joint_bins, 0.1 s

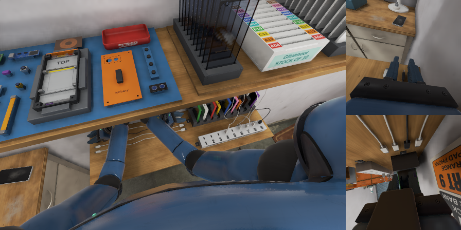R joints -28 17 73 -54 -110 -74, 499 -188 95, 6 -83 -55, 100 5 3, 29. L joints -12 15 71 -59 -99 -80, 513 316 81, -1 87 -50, 100 1 0, 27. Torso joints 819. Base. Camera 97 -19 839, 50 -14 -86, -27 -96 0

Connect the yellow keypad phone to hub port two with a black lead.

129 137 107 131 133 138 78 127 131 119 129 131 134 73 128 128 128 128
